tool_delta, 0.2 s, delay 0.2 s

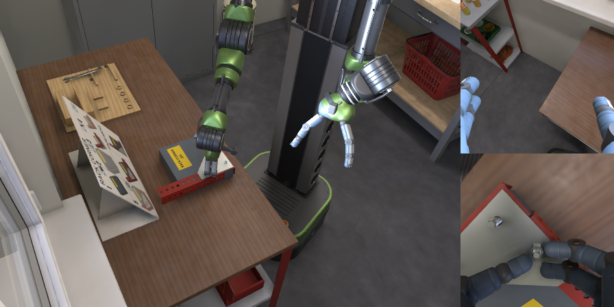R -11 1165 974, 0 100 0, -12 0 -99, 9, tips 0 -13 128, 12 16 131, -12 10 129. L 271 817 752, -27 77 -59, -85 11 52, 126, tips 0 75 145, 12 -74 147, -12 -74 147. Base. Camera 1229, 3 74 67, 100 -4 0

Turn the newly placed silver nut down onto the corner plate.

R500501500500501488506t500497501i500501500m500506502 L500500500 B500500500
